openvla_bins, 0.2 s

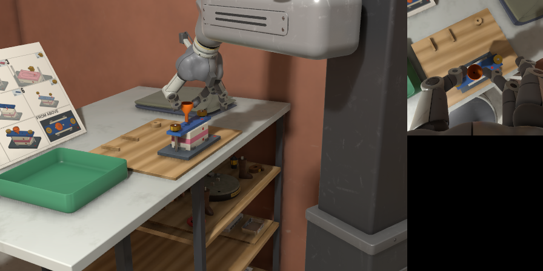R -41 -86 1244, -25 63 73, 87 -18 46, 30, tips 0 -29 176, 30 95 176, 0 25 178, -30 97 176. Base. Camera 470, -3 -94 -33

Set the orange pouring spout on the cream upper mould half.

128 133 129 130 129 126 25 128 128 128 128 128 128 128 128 128 128 128 128 128 128 128
